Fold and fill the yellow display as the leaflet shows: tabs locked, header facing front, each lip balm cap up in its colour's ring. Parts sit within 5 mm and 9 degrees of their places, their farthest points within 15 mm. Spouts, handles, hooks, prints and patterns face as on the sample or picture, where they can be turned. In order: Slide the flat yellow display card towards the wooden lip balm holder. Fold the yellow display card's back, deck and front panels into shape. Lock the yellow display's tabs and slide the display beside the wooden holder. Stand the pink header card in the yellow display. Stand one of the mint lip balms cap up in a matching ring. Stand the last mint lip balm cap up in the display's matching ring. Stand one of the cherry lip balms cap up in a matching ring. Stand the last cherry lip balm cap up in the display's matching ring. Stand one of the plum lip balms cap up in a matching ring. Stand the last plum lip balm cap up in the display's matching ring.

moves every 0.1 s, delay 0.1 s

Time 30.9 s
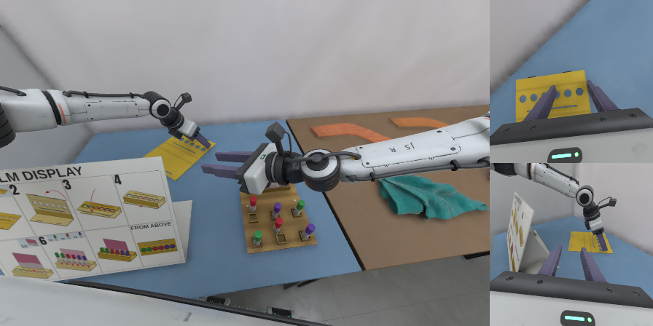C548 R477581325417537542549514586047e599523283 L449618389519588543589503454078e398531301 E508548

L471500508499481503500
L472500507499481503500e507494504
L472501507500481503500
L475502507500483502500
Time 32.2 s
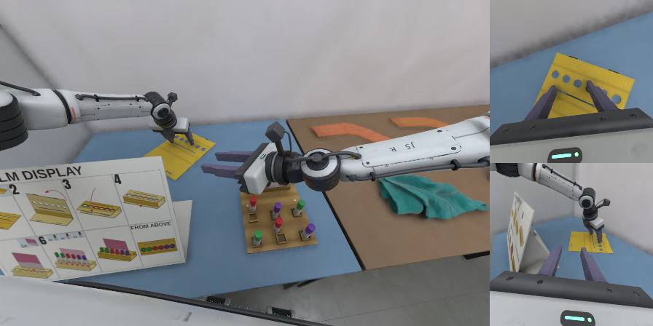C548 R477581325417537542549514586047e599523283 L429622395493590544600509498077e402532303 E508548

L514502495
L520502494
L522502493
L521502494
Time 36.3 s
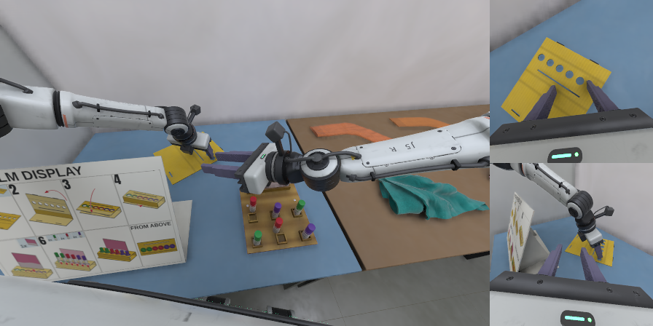C548 R477581325417537542549514586047e599523283 L455620374501590544598509480078e401526302 E508548

L522490498493514503510
L525494498492516503500
L525496498491517503506
L524496497491517503500
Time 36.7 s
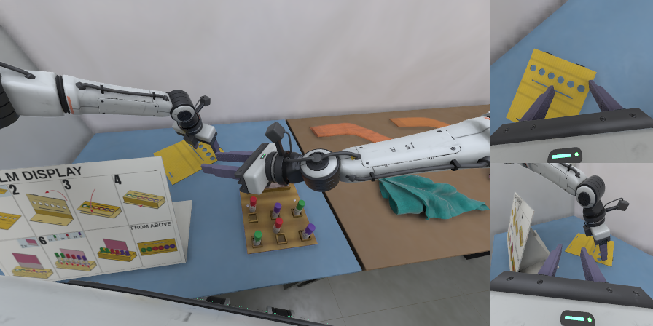C548 R477581325417537542549514586047e599523283 L464615373505594534591510459092e408524306 E508548

R499500501 L524496497492517504505
R492500507499501500500 L523496497492516504500
R483501514498501500500 L523495497492516503504
R475502520497501499500 L523496498492517503500
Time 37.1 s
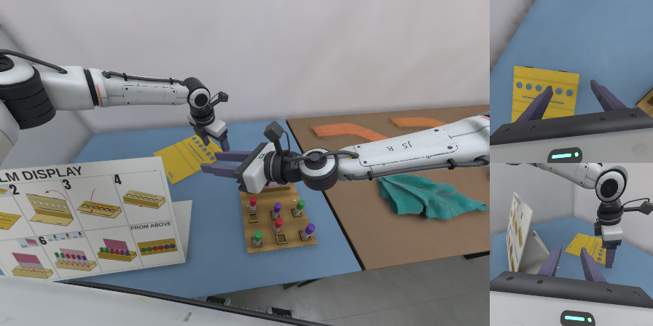C548 R474581327417537542550515585047e594522285 L474613372507598520577507437101e419526310 E508548

R471503524497502499500 L523496498492517503505
R469503525497502499500 L523495498492516503500
R470505524497503499500 L521496498493515503500
R471510522498505500500 L517497498494513503500
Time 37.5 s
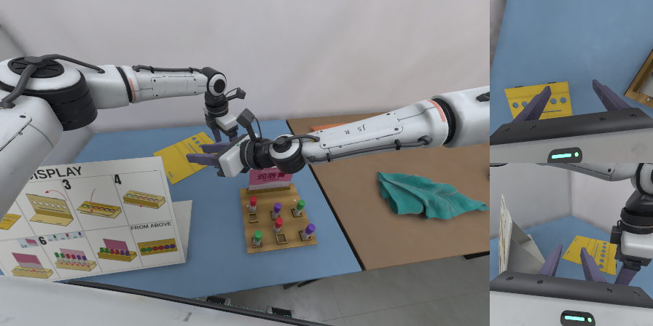C548 R461582337419541542552518584047e578520291 L485611371505600506559501419106e433530312 E508548

R473518520499508500500 L512498498496509502500
R477527515501511501500 L507498499498505501500
R481533510503513502500 L502499500499501500503
R484535507504514503500 L500500500500500500500
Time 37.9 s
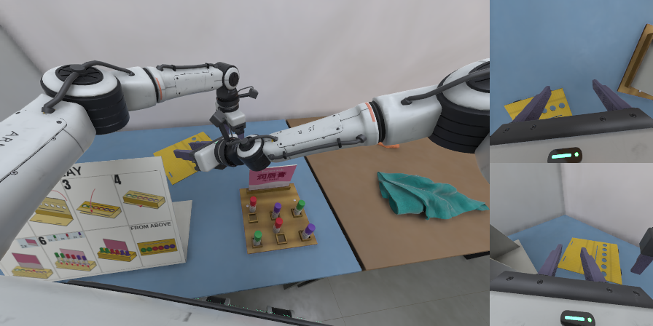C548 R451589345423541550560519578047e567526294 L489610370503600499549498413106e440531313 E508548

R485534506504514503500
R488529504503512502500
R491522503502509501500 L499500501
R495512502501505501500
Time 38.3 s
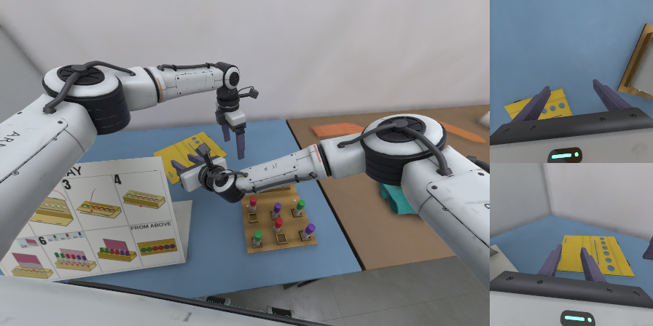C548 R444605348434535567575518564047e553546295 L489610370503600499549498413109e440531313 E508548

hold
hold
hold
hold
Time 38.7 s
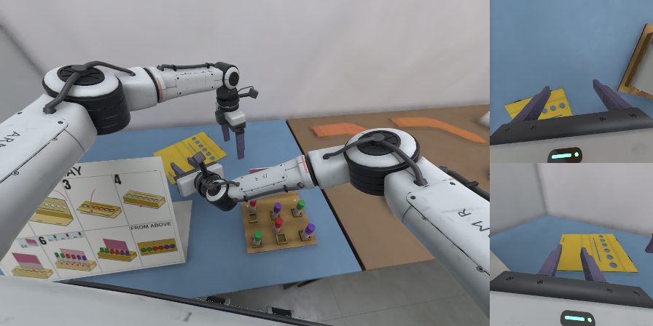C548 R443607348436534569576518562047e552547294 L489610370503600499549498413109e440531313 E508548

hold
hold
R500499499
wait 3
R497514502 L499510498e497501499
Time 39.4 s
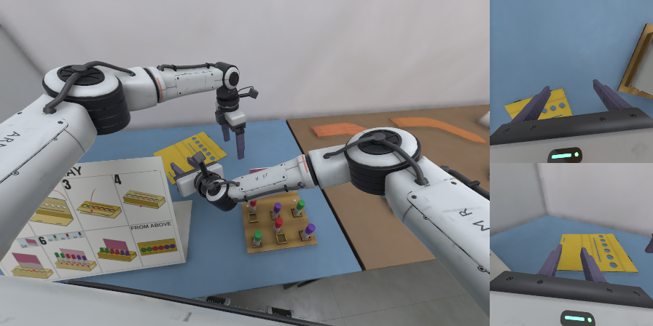C548 R443606348436534569576518562047e552547294 L489610370503600499549498413109e440531313 E508548

R494527503501501500500 L498521497500501500500e498506500
R494531503e492532492 L498528498
R497527503e495529492 L498528498
R500522501e498521493 L498520498
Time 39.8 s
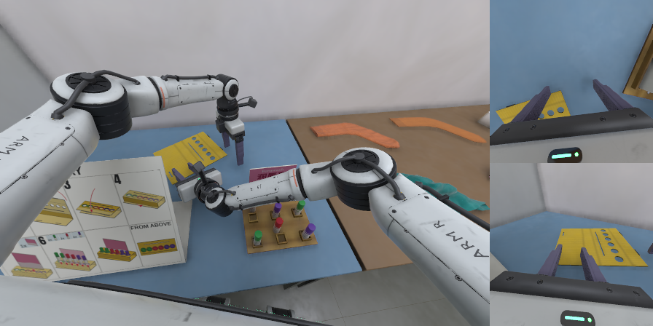C548 R441618349436533570577517562047e549558291 L488621369503600499548498412109e440535313 E508548

R500516500e498513495 L497512498
R500512499e498507497 L496506498
R501513499497500499500e499506498 L495503497
Re500504499 L495502497
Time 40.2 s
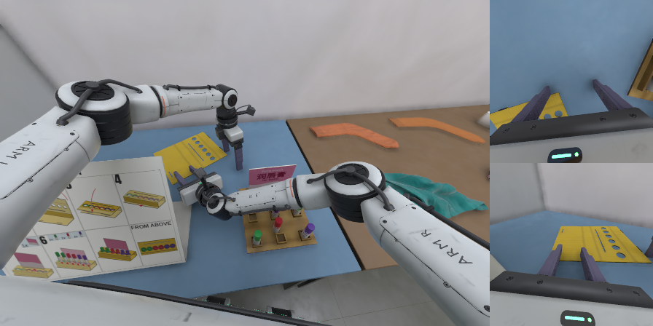C548 R441620350436531571577516562047e548562290 L487624368504600500548499412109e438537313 E508548

L495501498500500499500
L495498498501499498500
L495494498503498495500
L494487498506498491500
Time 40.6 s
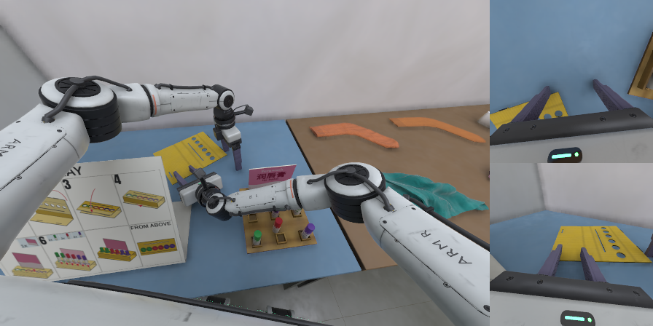C548 R441620350436531571577516562047e548562290 L487622368509600504547500412109e431535313 E508548

L493480497509498488500
L491476495510498487500
L489475494510498486500
L487475492510498486500e449492477
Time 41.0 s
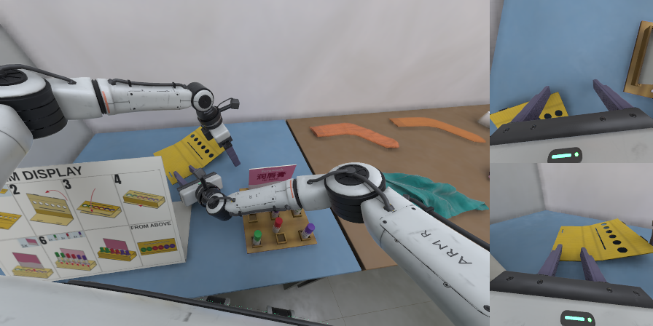C548 R441620350436531571577515562047e548562290 L485612367530593521547505412109e408530307 E508548

L487479492508498488500e459493478
L494498498499498499500
L502520505490498511500
L506532508486498516500
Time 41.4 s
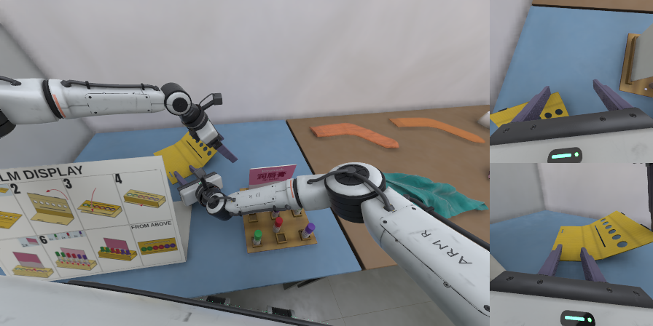C548 R441620350436531571577515562047e548562291 L485610366534591524547505412109e405529305 E508548

L505534508486498516500
L504530507487498516500
L504524506489498515500
L504513504493499509500
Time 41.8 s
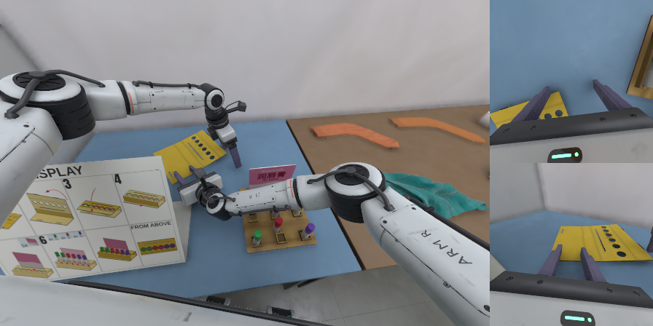C548 R441620350436531571577515562047e548562291 L487622369511599506548500412109e430535313 E508548

L502505502
hold
hold
hold
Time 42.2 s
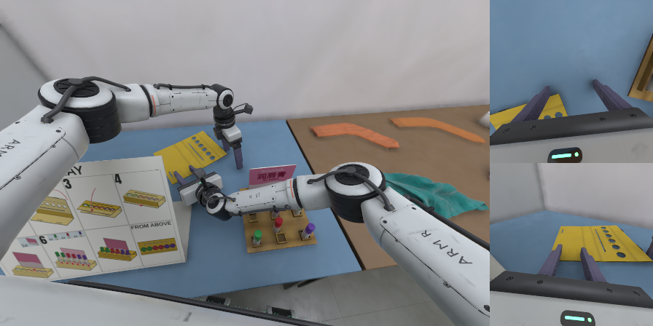C548 R441620350436531571577515562047e548562291 L488623369508600504548499412109e433536313 E508548

hold
L500501503
L500502503
hold
hold
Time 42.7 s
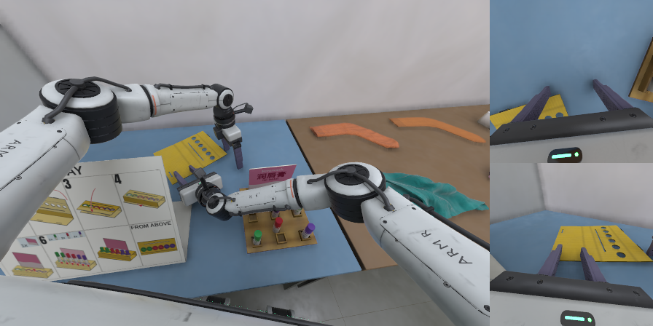C548 R441620350436531571577515562047e548562291 L488623370508600504548499412109e434536313 E508548

hold
L496501498498500503500
L493498496496500505500
L494489496
L494480496498500501500e495486500
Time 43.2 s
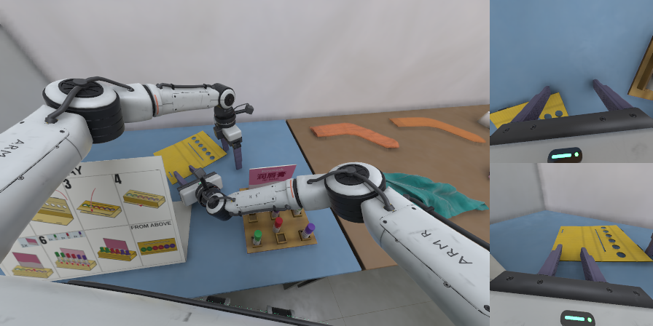C548 R441620350436531571577515562047e548562290 L487622368504600501548499412109e435535313 E508548

L492474495e490479498
L489471493e486480498
L486470490e480480496
L483470487499498501500
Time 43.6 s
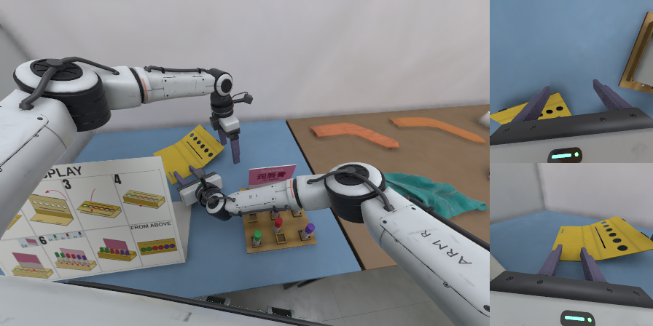C548 R441620350436531571577516562047e548562290 L484609366505600501547499412109e429526312 E508548

L481472486498495501500
L480475487498491501500
L483481489498486502500
L485487492498482502500
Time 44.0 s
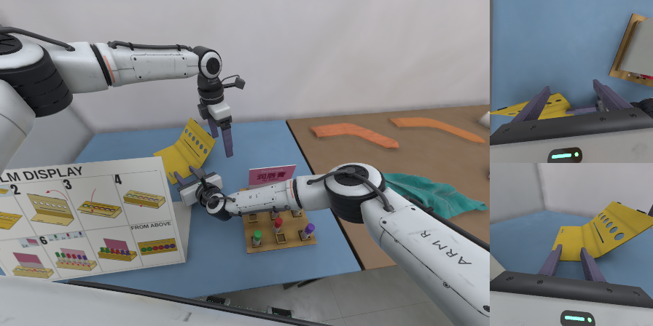C548 R441620350436531571577515562047e548562290 L478597361504600502554499416109e420519309 E508548

L487491495498480502500e494488495
L487493495498480502500
L486495495498480501500
L486496495498480501500
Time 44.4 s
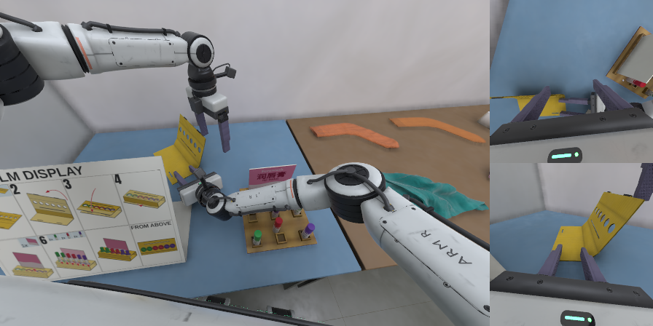C548 R441620350436531571577515562047e548562291 L473591359501600502575500434109e417515307 E508548

L485499495498480501500
L485500496499480500500
L484502496499481500500
L483503497499481500500
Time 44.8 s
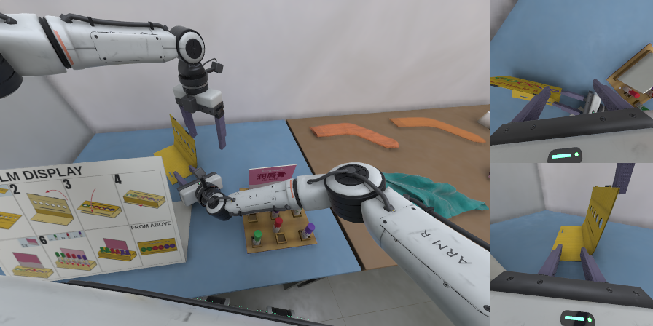C548 R441620350436531571577515562047e548562291 L467590357500600501591500458109e412513305 E508548

L483504497499481500500e488497494
L483505497499481500500e488496493
L482506497499481500500
L482508497499481500500
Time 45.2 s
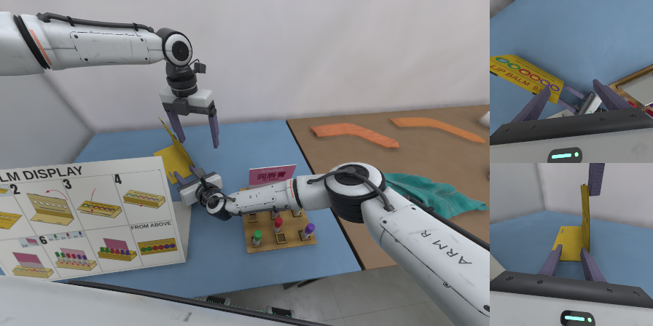C548 R441620350436531571577515562047e548562291 L461591355500600501598500482109e408512303 E508548

L482510497500481500500
L482512498500481499500
L482514498499481499500
L482516498499481500500
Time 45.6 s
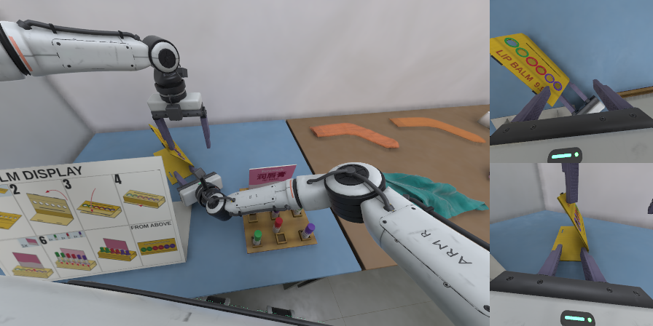C548 R441620350436531571577515562047e548562290 L453594354500600501599500510109e402513300 E508548

L482517498500481500500e490503495
L482518498500481500500e491502495
L483519499499481500500
L483520499499481500500
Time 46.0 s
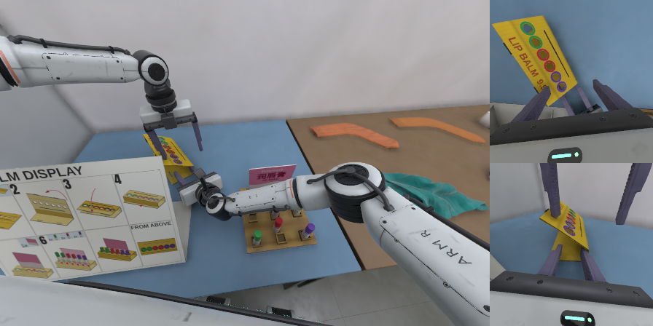C548 R441620350437531571577515562047e548562290 L445601353500600501591500541109e397516298 E508548

L483522499500483500500e488516496
L483524498500485500500
L487525498500491500500
L492524498500497500500
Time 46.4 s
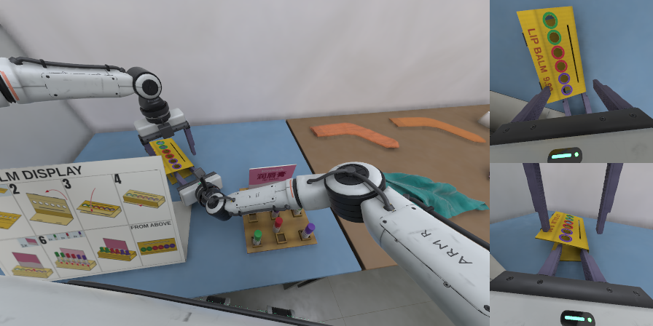C548 R441620350437531571577515562047e548562291 L438610352500600500579500562109e393521296 E508548

L497522500
L500520502
L502521504
L503521504500500499478
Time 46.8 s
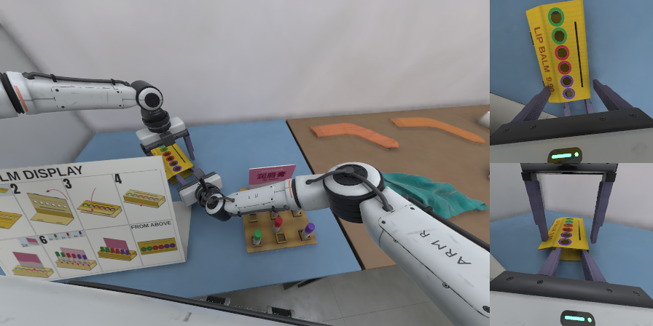C548 R441620350437531572577512562046e547562291 L437616352499600500578501563109e394524299 E508548

L502517503
hold
hold
hold
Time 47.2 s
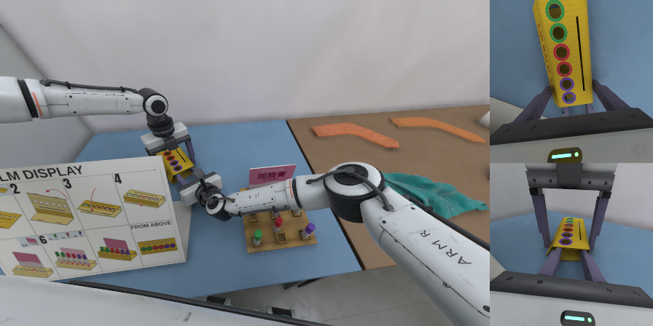C548 R441620350437530571577514562047e548562291 L438620353499600499577501563088e395525299 E508548

hold
hold
hold
R502506498498500496497e502499500
R503500495501500493491e502495502
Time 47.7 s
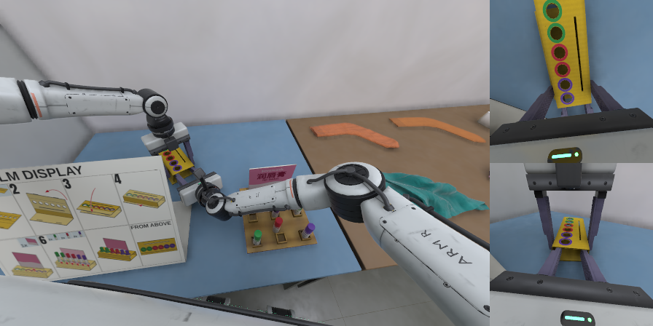C548 R441620350437531571577514562047e548562291 L438621353499600499577501563088e395525299 E508548

R508499488503500491500e505493503
R512498484505500492480e505491504
R511495485505501496500e507495502
R507489488504501501500e508499501
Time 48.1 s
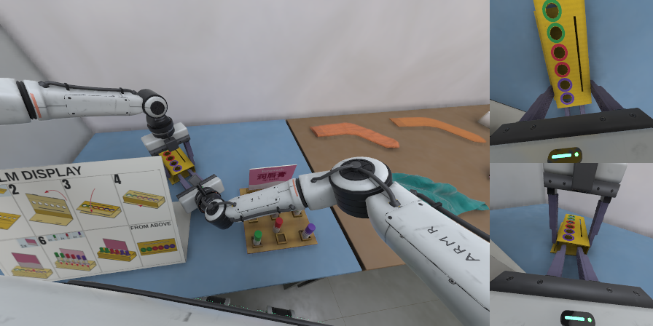C548 R445619343441533574578500563027e551560291 L438621352500600500577500563088e395525298 E508548

R502480493505500504500e508499501
R498472498508500506500e505498501
R492474505508500506500e498502499
R487482513506500505500e492503498
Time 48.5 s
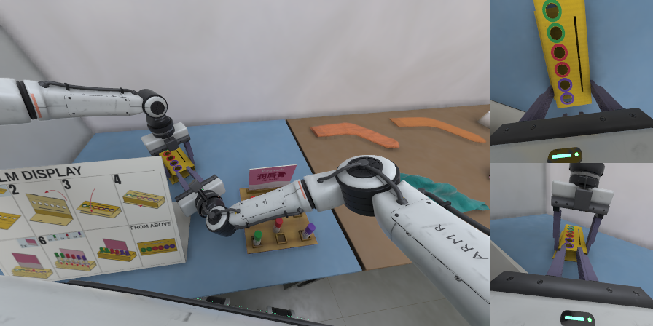C548 R444608342439521577578500562027e552560291 L438621352500600500578500563088e395525298 E508548

R482493520503500503500
R480501524e482509494 L500501501
R484509518e487517491
R492515510
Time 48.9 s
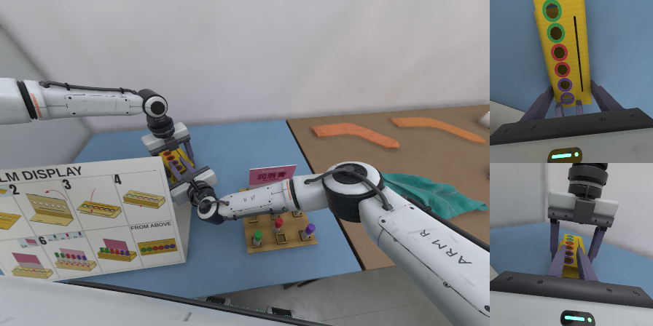C548 R437608351439517577578500562027e545564289 L438621353500600500578500563088e395525298 E508548

R497517504
R499515501
R500511499
hold
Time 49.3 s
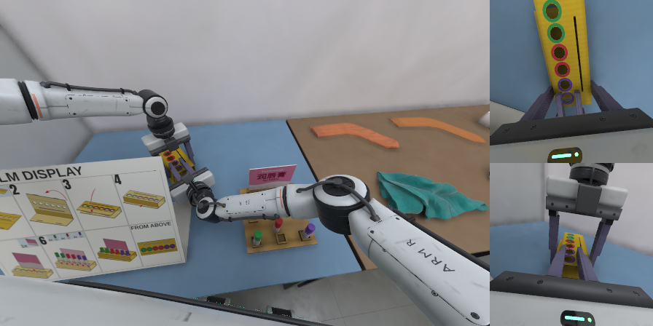C548 R436611353439515577578500562027e543568287 L438621353500600500578500563088e395526299 E508548

hold
L501500500500500499495
hold
R501510499
hold
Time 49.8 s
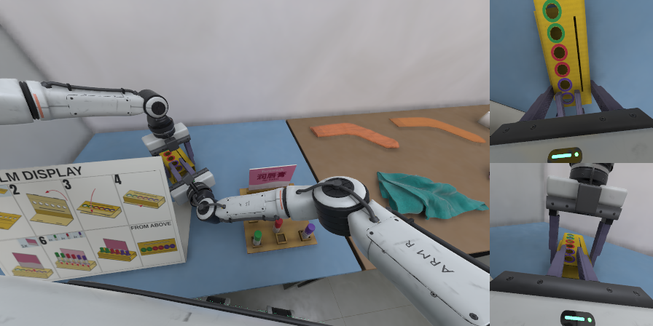C548 R436611353439515578578500562027e543568287 L438621353500600500578501563088e395526299 E508548

hold
hold
L501500500501500500496
L501500500501500500496
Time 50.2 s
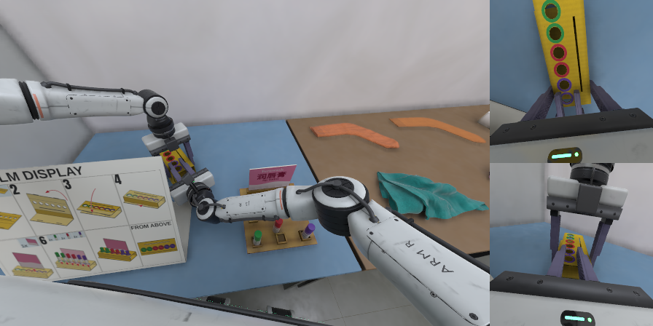C548 R435611352438515577578501562027e543568287 L438621353500600500578500563083e395526299 E508548

hold
L500500500500501499493
hold
hold
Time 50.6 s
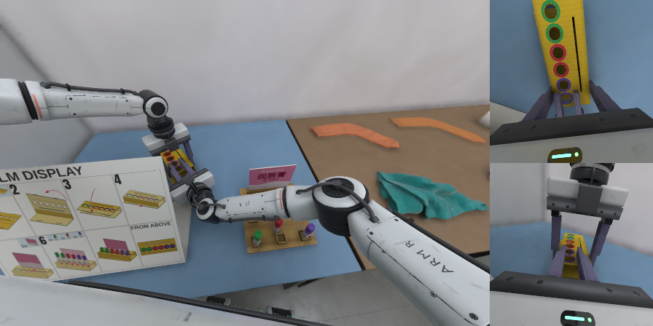C548 R435611352438515577578501562027e543568287 L438621353500600501578499563082e394526298 E508548

R503510500
R503511500 L500499500
R503513500
R503515500
R503517500
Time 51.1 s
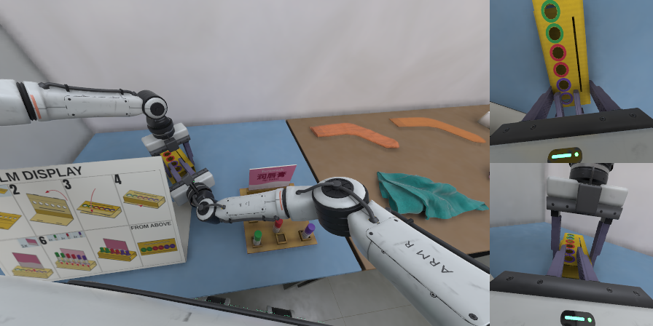C548 R435612352438514577578500562027e543569287 L438621353500600501578499563082e394526298 E508548

R502519499e501508496
R502520499
L500499500
hold
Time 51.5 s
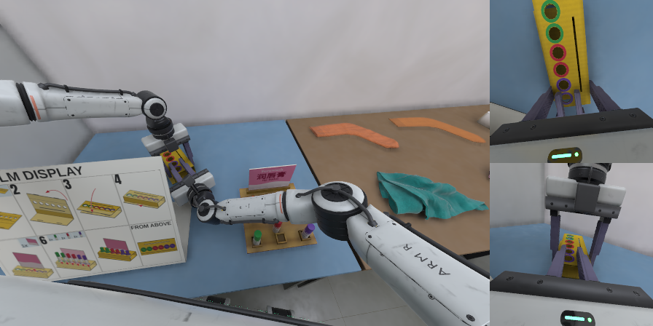C548 R435612353438512578578500562027e543571286 L438622353501600501578499563082e394526298 E508548

hold
R503509498
R506499495495499496500
R514492490493497497500
